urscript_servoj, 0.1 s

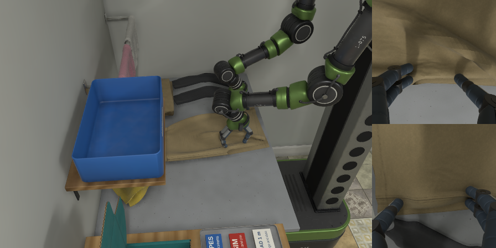R joints -14 1 71 3 -111 5, 357 -144 19, 1 0 -100, 98 17 1, 104, tips 0 -61 145, 12 60 147, -12 60 147. L joints -19 7 68 17 -109 26, 398 84 39, 3 0 -100, -99 -12 -3, 68, tips 0 43 145, 12 -43 147, -12 -43 147. Torso joints 758. Base. Camera 615 985 1001, -1 -73 -68, -100 5 -3
servoj([-0.2519, 0.0097, 1.2467, 0.0533, -1.9454, 0.0800]) # right
rq_move(45) # right
set_thumb([0.000, -0.061, 0.145]) # right
set_index([0.012, 0.060, 0.147]) # right
set_middle([-0.012, 0.060, 0.147]) # right
servoj([-0.3261, 0.1167, 1.1869, 0.2899, -1.9054, 0.4530]) # left
rq_move(117) # left
set_thumb([0.000, 0.043, 0.145]) # left
set_index([0.012, -0.043, 0.147]) # left
set_middle([-0.012, -0.043, 0.147]) # left
set_torso([0.758])
set_base([0.000, 0.000, 0.0000])

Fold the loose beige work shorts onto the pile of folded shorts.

servoj([-0.2518, 0.0114, 1.2392, 0.0520, -1.9428, 0.0795]) # right
rq_move(50) # right
set_index([0.012, 0.056, 0.147]) # right
servoj([-0.3304, 0.1345, 1.1339, 0.3011, -1.8842, 0.4634]) # left
rq_move(133) # left
set_thumb([0.000, 0.039, 0.145]) # left
set_index([0.012, -0.040, 0.147]) # left
set_middle([-0.012, -0.040, 0.147]) # left
set_base([0.000, 0.000, -0.0006])
